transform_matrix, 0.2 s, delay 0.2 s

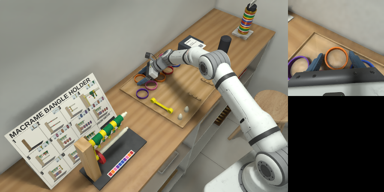R 848 17 23, 43 56 -71, 79 -61 0, 77. Base. Camera 15 547 1015, 54 -36 -76, -56 -83 0
matrix: 0.436 0.789 0.432 0.848 0.560 -0.614 0.556 0.017 0.705 0.000 -0.710 0.023; gripper: 0.077
base: 0.000 0.000 0.000

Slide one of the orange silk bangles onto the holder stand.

matrix: 0.436 0.789 0.433 0.848 0.560 -0.614 0.556 0.017 0.705 0.000 -0.709 0.023; gripper: 0.058
